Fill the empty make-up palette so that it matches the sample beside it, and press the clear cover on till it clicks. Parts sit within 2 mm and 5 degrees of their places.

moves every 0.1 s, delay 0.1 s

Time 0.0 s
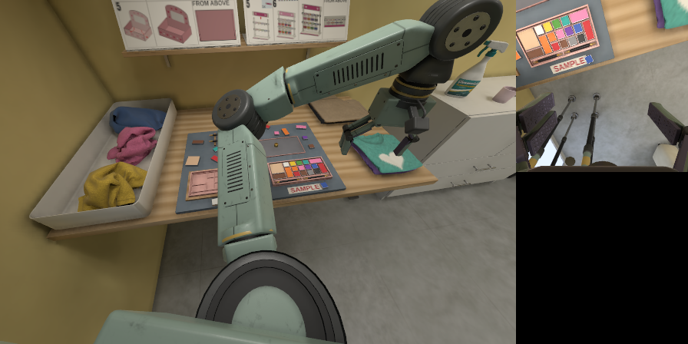C549 R571576332500600500599500487120e490555336

hold
B503497504
B510491513
B520483525
B530475536
B537468545
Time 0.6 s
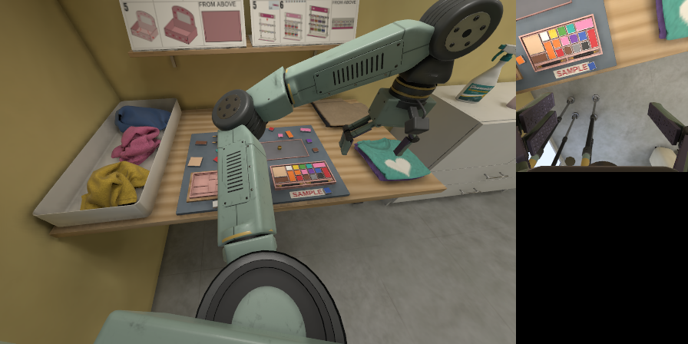C549 R571576332500600500599500487120e490555335

B542465550
B543464552
B541466549
B535471543
B527477533
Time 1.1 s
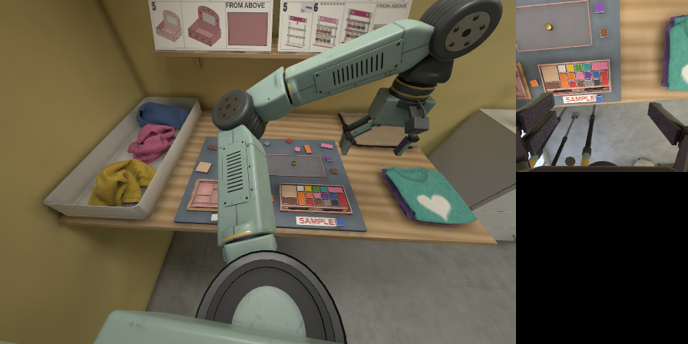C549 R571576332500600500599500487120e490555334

B517485522
B508493510
hold
hold
hold
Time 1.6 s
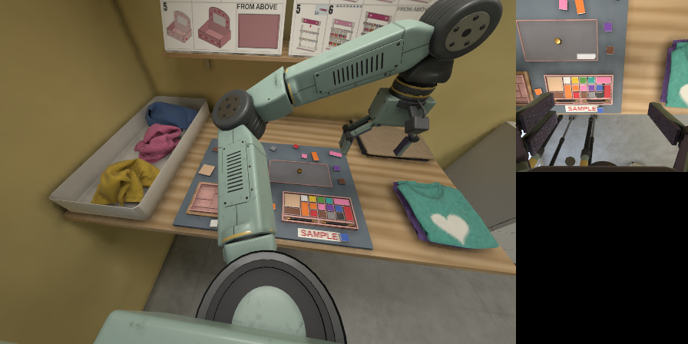C549 R571576332500600500599500487120e490555336

hold
hold
hold
R491500499e487493496
R480501499e472487491
R466502498e456479483
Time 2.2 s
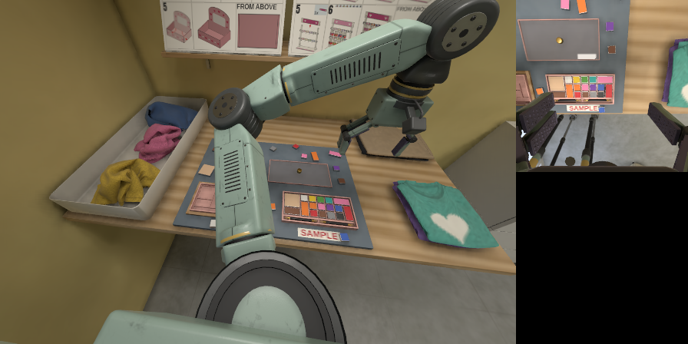C549 R568576332500600500599500487120e488554335

R454502497e444477475
R443503496e435479466
R436503495e434492464
R432503495e435497458
R431504495e439504455
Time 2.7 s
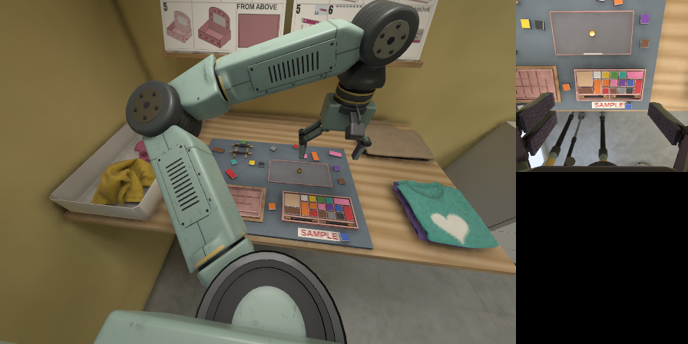C549 R540578330500600501599500487120e458545321

R432504495e444503448
R431503496e449499439
R430503496e455501436
R432503495e463501435
R438504496e472497437
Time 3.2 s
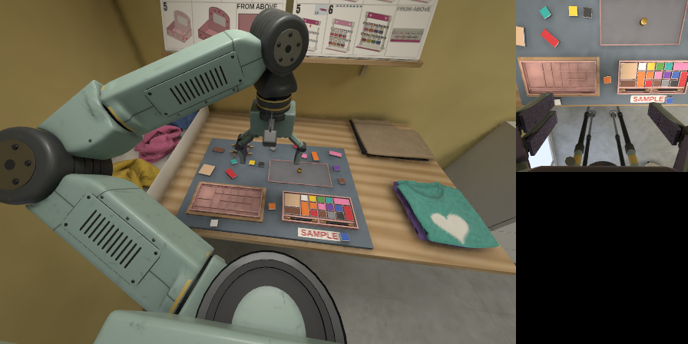C549 R500580327501600500599499487120e425546284

R446503496e482498447
R456502497e488503462
R467501498e493501471
R478501500e498495479
R487501500e500493485
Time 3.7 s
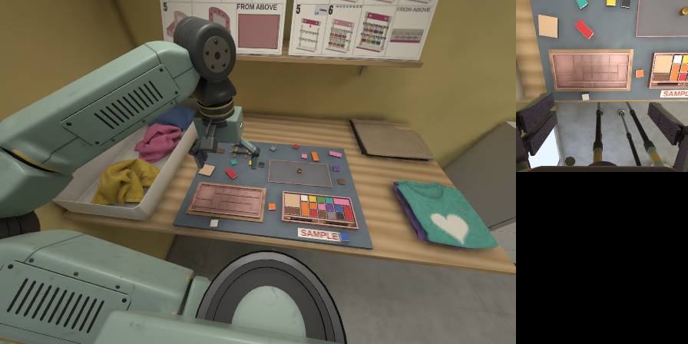C549 R479581325501600500599499487120e419546263

R495500500
hold
hold
R500500500
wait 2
R500504507500495500460
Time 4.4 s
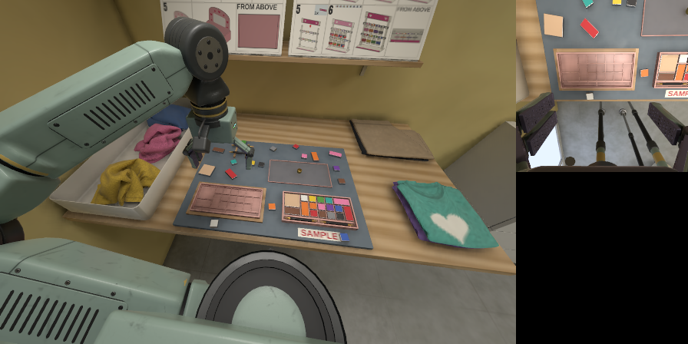C549 R478581325500600500599500487120e419545262

R501508514501490500460
R502514523501483500460
R502518531502478500460
R502523539502473500460
R502526544503469501460e507505532
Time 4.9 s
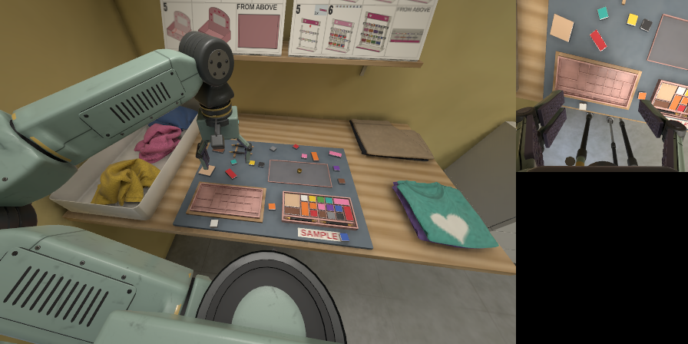C549 R478588336500600501599500515096e420543267

R502528547503466501460e508508536
R502528548503466501460
R502527547503467502460e512508537
R503528547504466502460e513517540
R503528547503466502467e516515539
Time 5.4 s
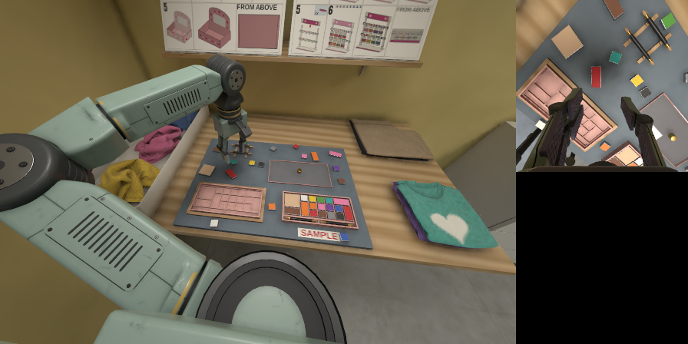C549 R479602361496600503573501569050e426546286

R502527546503467503500e520509537
R502525542502470503500
R502524537502473502500
R501520530502478502500
R501515522502484502500
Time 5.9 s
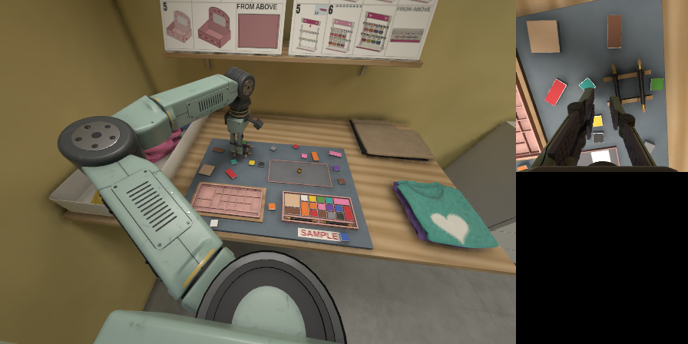C549 R481617384489599501522501597022e438553307

R501511514501490501500
R501509508501494500500
R500508504
R500506501
hold
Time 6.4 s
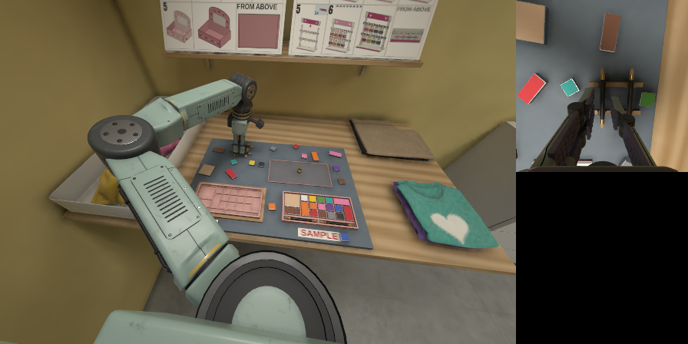C549 R481621389488599501512500599022e441555311

R500501500
hold
hold
R500504501500500500492
R500507501
R500509501
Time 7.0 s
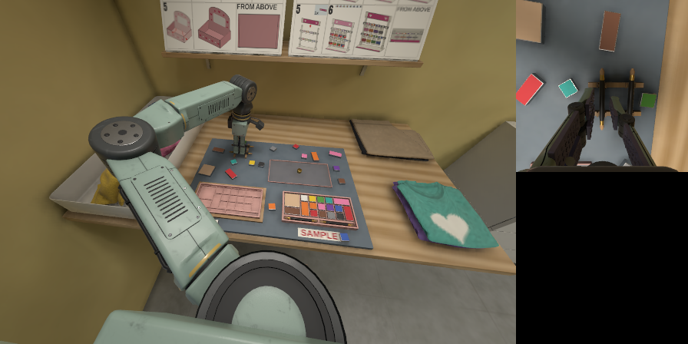C549 R481623389488599502512500599019e440556311

R500509500
R500507500
R500504500
hold
hold
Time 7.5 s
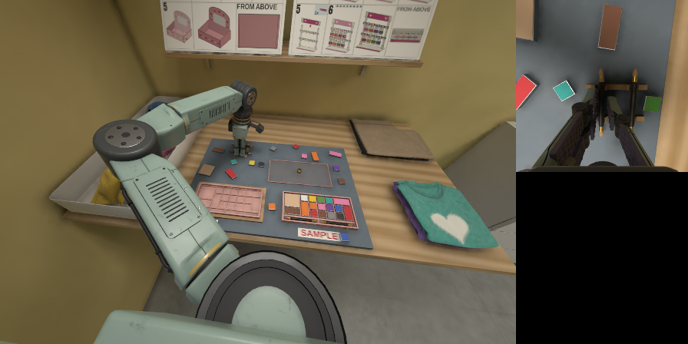C549 R481626389488599501512500599014e440558312

hold
R500500500500500500486
hold
hold
hold
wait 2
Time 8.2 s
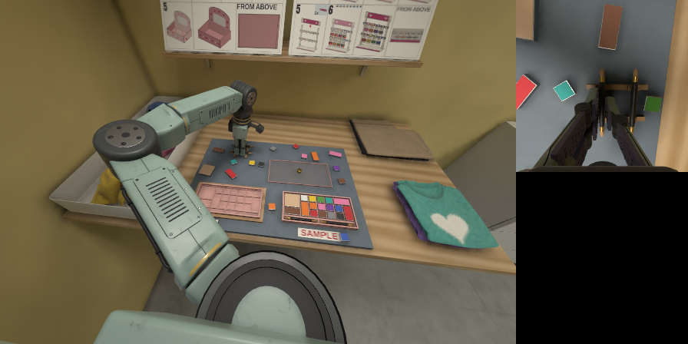C549 R481626389488599501512500599008e440558312

R500495500
R500485500
R499481496499500500500
R496485488498500500500
R492490477497500500500
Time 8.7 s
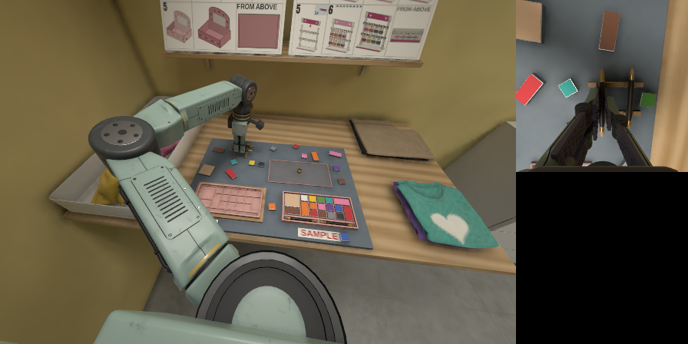C549 R481621388488599501512500599008e440555311

R489493466496500500500
R485496456494500500500
R483498448493500499500
R481499443492500499500
R480499440491500499500
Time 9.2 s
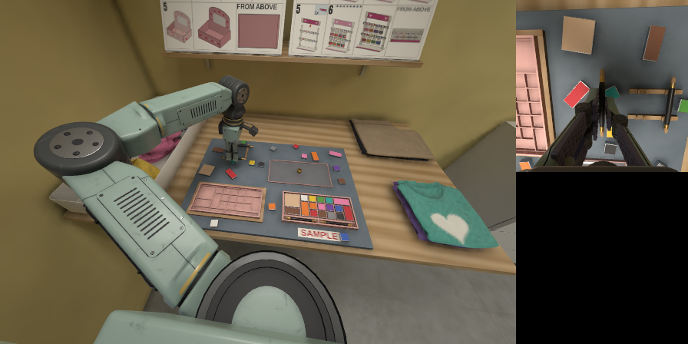C549 R474618369488599494512507599008e431551298

R480500441491500499500
R480500441492500499500
R481500444492500499500
R483501449492500499500
R486502458493500500500
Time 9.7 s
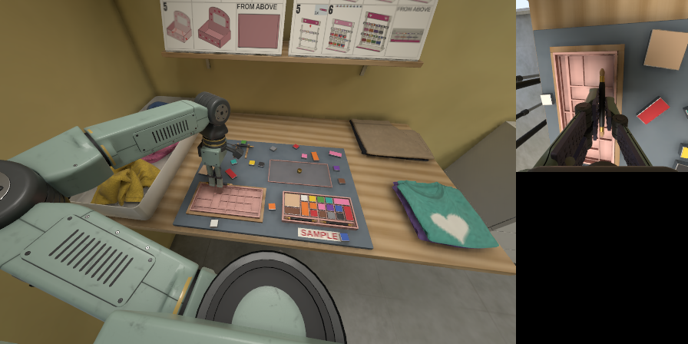C549 R464618338490598481513520597008e420549274

R489503467495500500500
R492504477496501500500
R495506486
R498507492
R500508497
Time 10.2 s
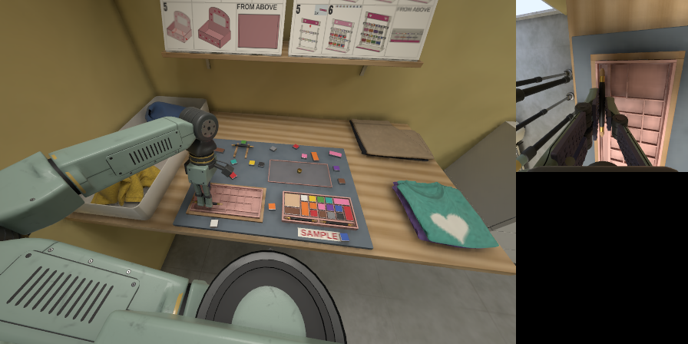C549 R458620322490596474514528595008e418549262

R500506499
R500503500
hold
hold
R500503501
R499506502500499499500
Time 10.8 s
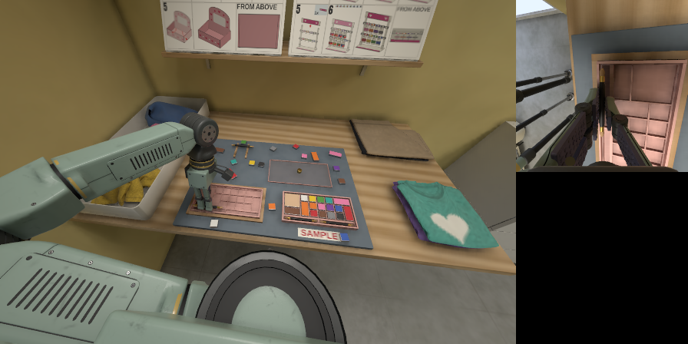C549 R458622322490596473514528595008e417550262

R499507502
R500506501
hold
hold
hold
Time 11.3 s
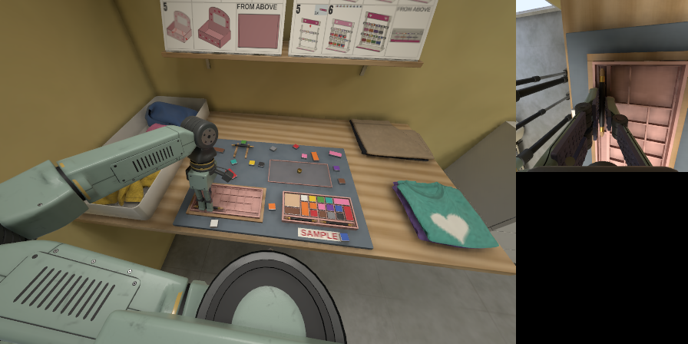C549 R458625322491596473513528595008e417552263

R499500499
hold
R500500499
hold
hold
hold
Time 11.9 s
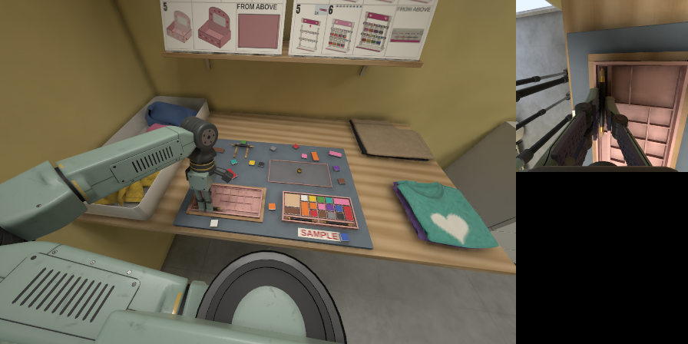C549 R458625322491596473513528595008e417552262

R500500500500500500510
R500500500500500500506
hold
hold
R500495500
R500486500
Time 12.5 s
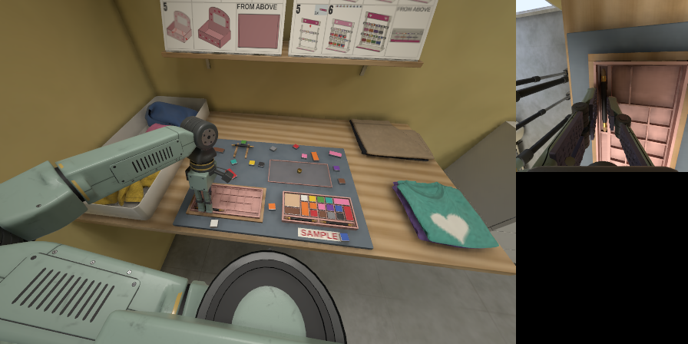C549 R458625322491596473513528595014e417551262

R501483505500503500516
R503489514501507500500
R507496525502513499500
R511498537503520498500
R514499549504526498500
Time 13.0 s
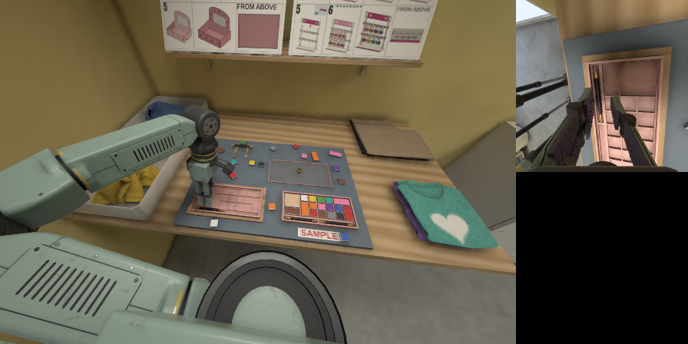C549 R460619328489596476523526594028e418550267

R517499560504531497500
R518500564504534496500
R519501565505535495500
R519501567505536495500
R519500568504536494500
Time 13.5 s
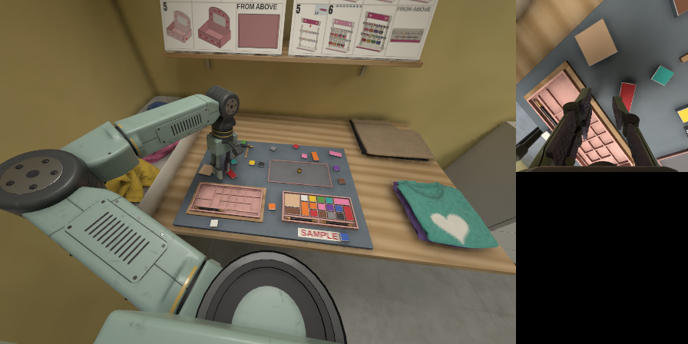C549 R468619358486598489571518568030e425556290

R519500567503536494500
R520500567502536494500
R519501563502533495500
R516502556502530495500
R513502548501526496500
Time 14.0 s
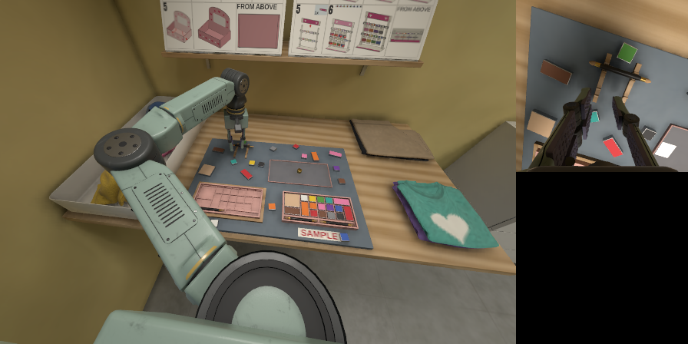C549 R479619392494600499599506512030e440563313

R511503538501520497500
R508504526501514498500
R504505516501509499500
R501507509501504499500
R500508504
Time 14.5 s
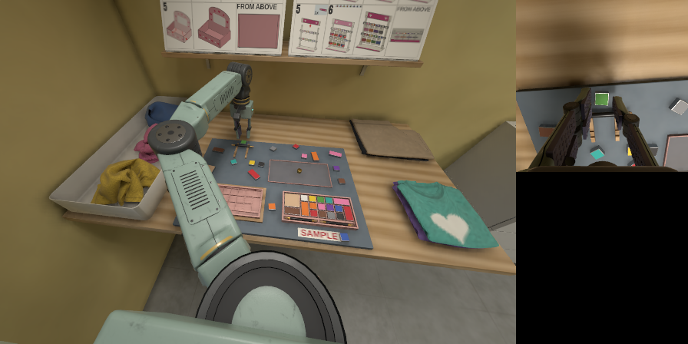C549 R484620410499600499598501479030e455566325

R500506501
hold
hold
hold
R499504500
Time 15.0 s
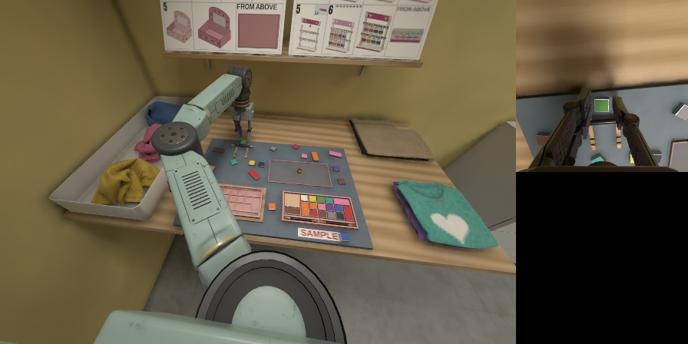C549 R484623411500600500598500478030e455568325

R499507500
R499509500
R500508500500501500500
R500506500
R500504500
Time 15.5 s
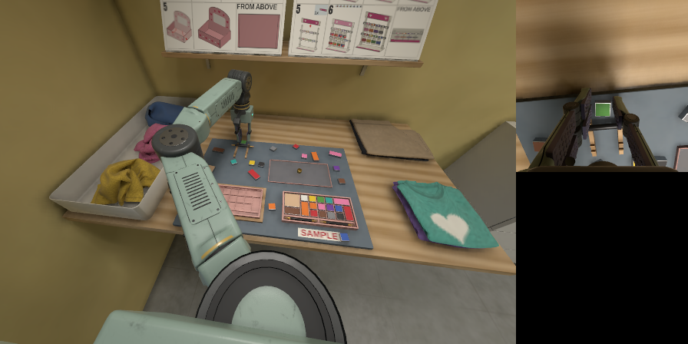C549 R484626411500600500597500477030e455569325

hold
hold
hold
R500500500500500500470
hold
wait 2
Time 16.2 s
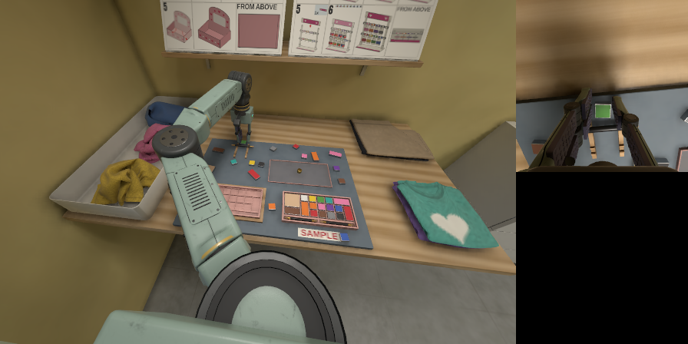C549 R484627411500600500597500477024e455570325

hold
hold
hold
hold
R500495500
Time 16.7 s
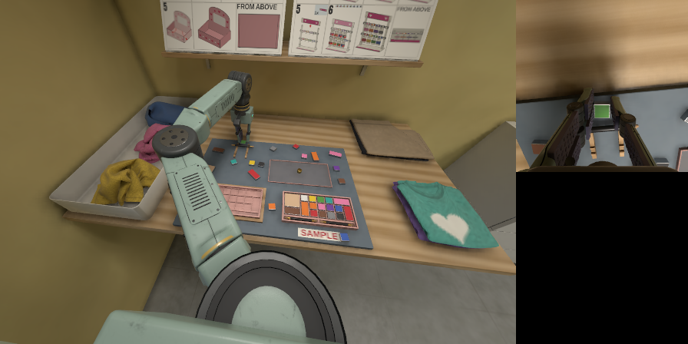C549 R484627411500600500597500477023e455570325

R500486500
R500481498500497500500
R500485494500493500500
R499490489499487500500
R499494485499481500500
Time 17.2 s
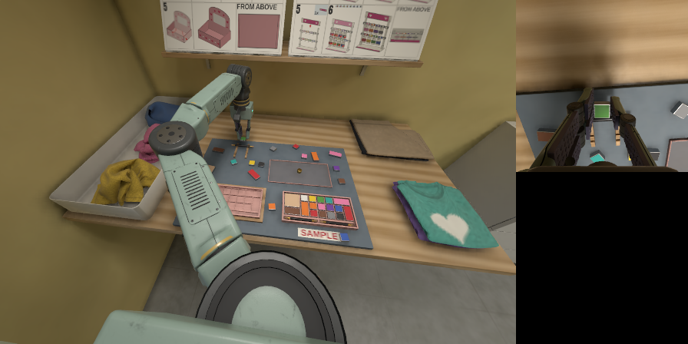C549 R484621409500600500599500484023e453566324

R499496481500476500500
R498498476500471500500
R498499474499468500500
R498499473499467500500
R498500473499468499500
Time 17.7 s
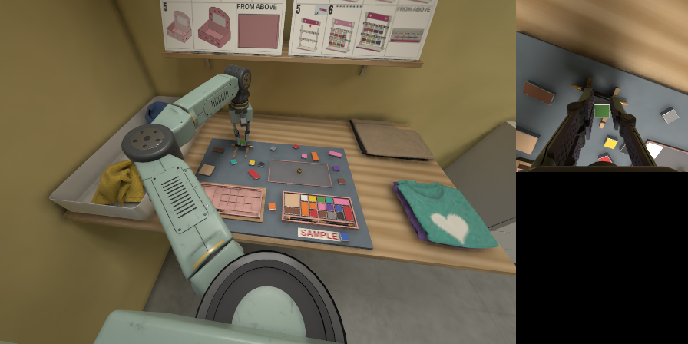C549 R483619399499600500596501528023e445564317

R498500473499467499500
R498500474499467500500
R498500474499467500500
R498500474500467500500
R497500473500467500500
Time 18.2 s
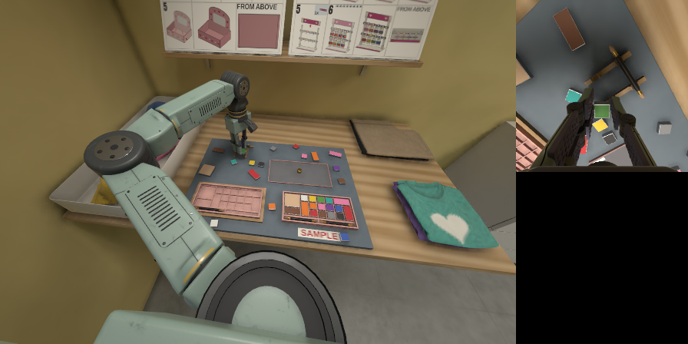C549 R482619385500600500563500577023e435561308

R498500474499468499500
R498500474499467499500
R498500474499467500500
R498500473500467500500
R498500474500467500500
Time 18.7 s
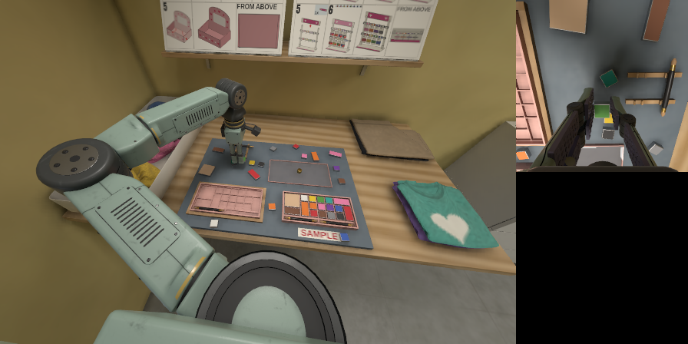C549 R481619371500600500507500600023e428557297

R498500474499467499500
R498500473499467499500
R498500473500468500500
R498499473500467500500
R498499474499467500500
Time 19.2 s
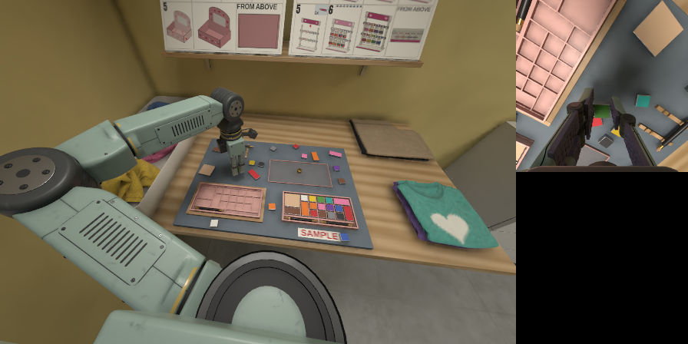C549 R480619357500600500450500586023e424552285

R498500475499467500500
R498501473499467500500e491503479
R498500475500469500500e490507479
R498501478500472500500
R499501481499476500500
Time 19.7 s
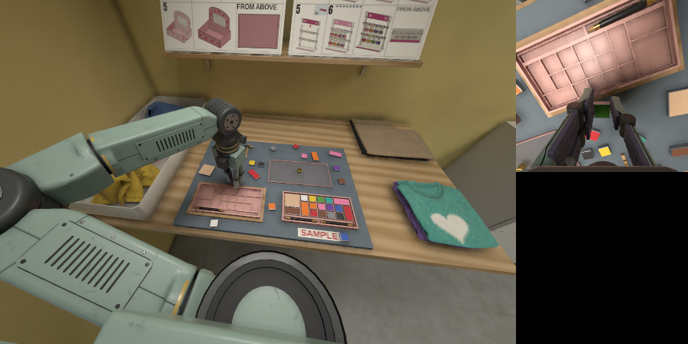C549 R479619341500600501407500538023e420549272

R499502485499482499500
R499504490500487500500
R499505494500492500500
R500506496500496500500
R500506499
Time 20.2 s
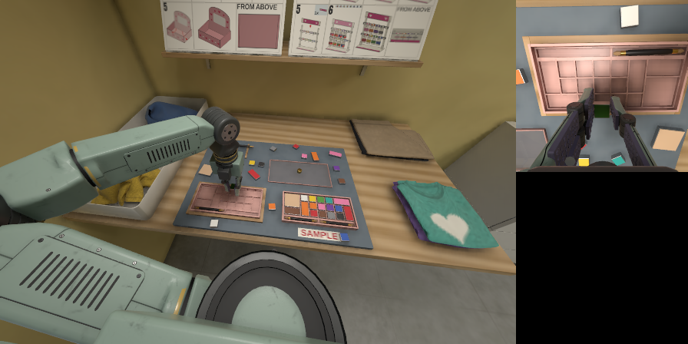C549 R478621336500600500401500513023e419547268

R500505500
hold
R500501500
hold
hold
R499504500
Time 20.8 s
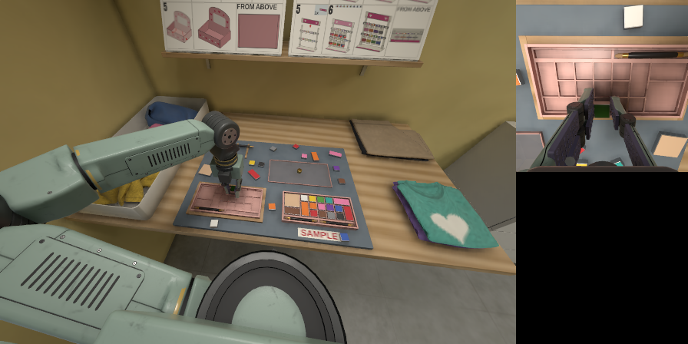C549 R478623335500600501401500512023e419548268

R499507500499500500500
R499508501
R500506501
R500504500
hold
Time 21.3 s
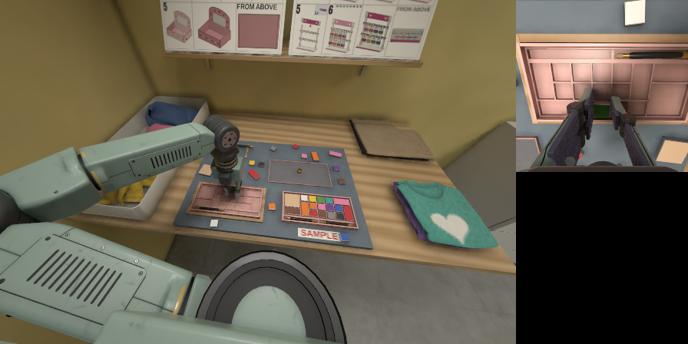C549 R478626335500600500401500512023e419550269

hold
hold
R500500500500500500510
R500500500500500500506
hold
hold
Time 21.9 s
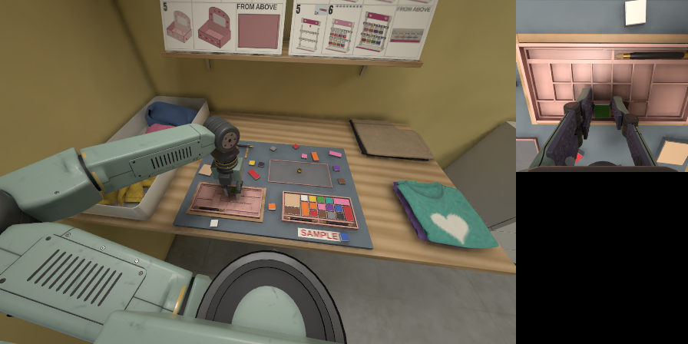C549 R478626335500600500401500512029e419550269

R500494500
R500485500
R500483503500502500492
R501487510500507500500
R502493518499513500500
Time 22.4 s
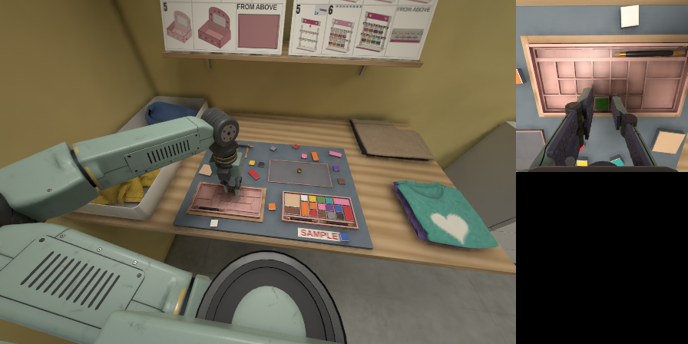C549 R478621336500600500401500514023e419548268

R502496527498519501500
R503497536498525501500
R503499543498529501500
R503500547498532502500
R503500548499534502500
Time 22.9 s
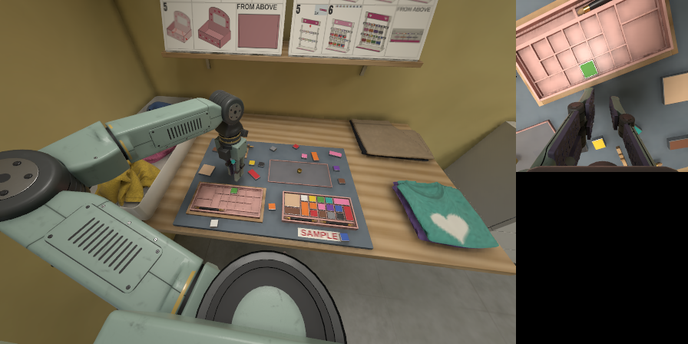C549 R479619354499600496416501554021e423551283

R503500547499534502500
R503500548500534502500
R504500548500533502500
R503500548500533503500
R503500546500532503500
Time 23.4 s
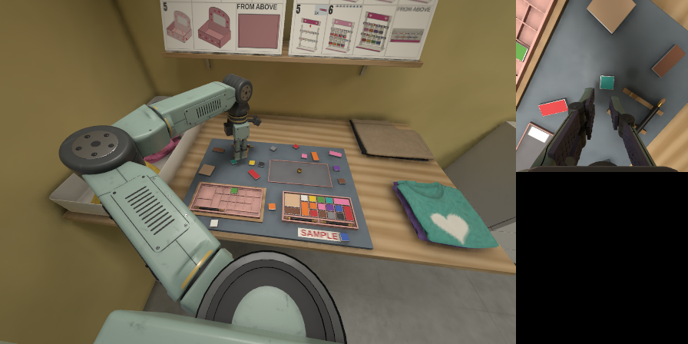C549 R481619379493600496462501593021e434556304

R503501543501529502500
R502501535501524502500
R501502526502519502500
R501503519502514502500
R500504511501508501500
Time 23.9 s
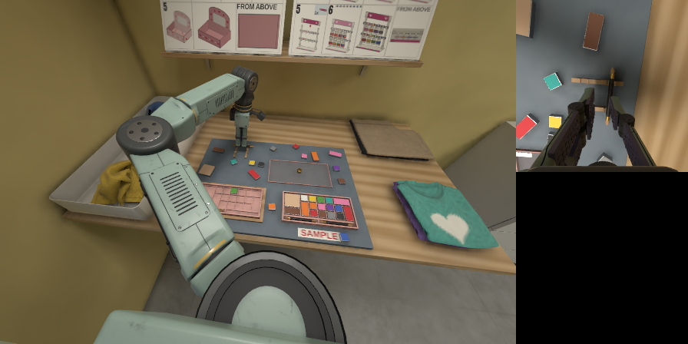C549 R482620398488599500507501600021e446559317

R500504506501504500500
R500505503
R500504501
hold
hold
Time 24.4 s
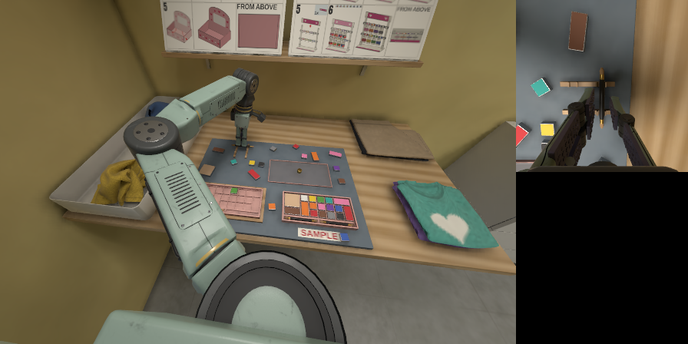C549 R482622400488599502512500599021e448561319

hold
R500504500500500500493
R500508500
R499510500
R499509500
R500507500
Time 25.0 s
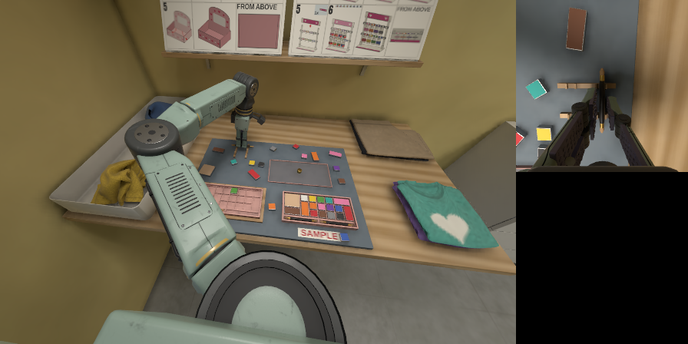C549 R482625400488599502512500599014e447562319

R501504500
hold
R500500500
hold
hold
R500500500500500500486
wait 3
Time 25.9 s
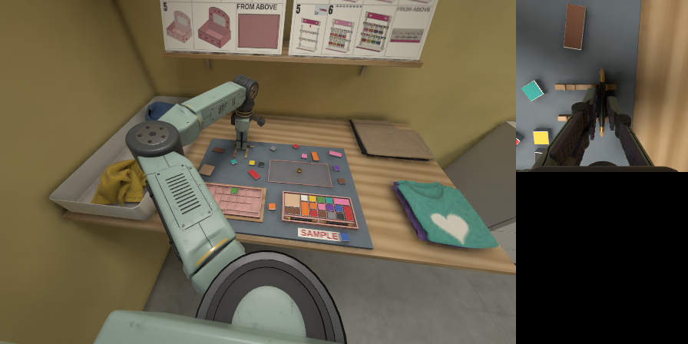C549 R482626400488599502512500599014e447563319

hold
hold
hold
hold
hold
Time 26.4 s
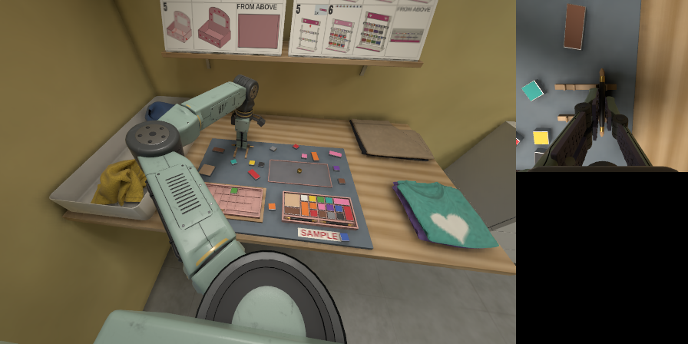C549 R482626400488599502512500599008e447563319

hold
R500495500
R500486500
R500481496499500500500
R500484488498500500500
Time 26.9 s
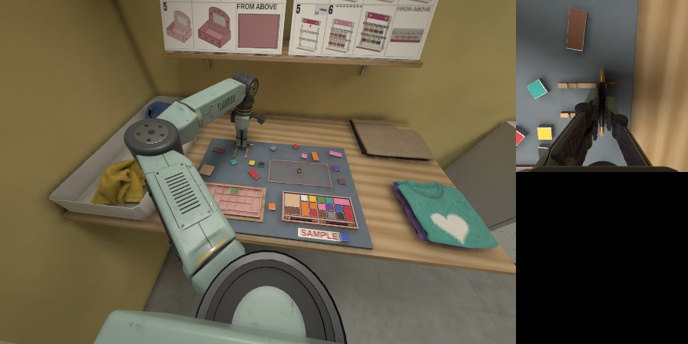C549 R482623400488599502512500599008e447562319

R501490477497500500500
R502493466496500500500
R502495455495500500500
R502497446494499499500
R502499441493500499500
